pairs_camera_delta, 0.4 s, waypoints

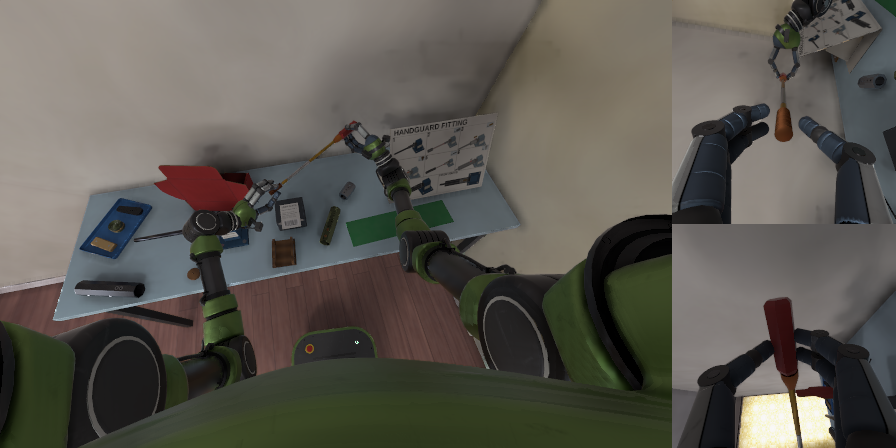R 45 -323 878, -71 -60 35, 3 48 88, 19, tips 0 -18 144, 12 17 146, -12 18 146. L -196 -106 785, 69 -66 30, 7 47 88, 32, tips 0 25 146, 12 -24 147, -12 -24 147. Base. Camera 961, 0 -47 -88

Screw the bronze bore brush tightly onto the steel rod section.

R: position x=+0 y=+0 z=+0 rotation rx=-0.3 ry=-0.3 rz=+0.2 grip=-15 thumb thumb_x=+0 thumb_y=+27 thumb_z=-13 index index_x=+0 index_y=-23 index_z=-10 middle middle_x=+0 middle_y=-26 middle_z=-12 | L: position x=-2 y=+2 z=-3 rotation rx=-40.1 ry=+37.3 rz=-16.4 grip=+1 thumb thumb_x=+0 thumb_y=+0 thumb_z=+0 index index_x=+0 index_y=+0 index_z=+1 middle middle_x=+0 middle_y=+0 middle_z=+0 | base forward=+0 left=+0 turn_left=+0.0
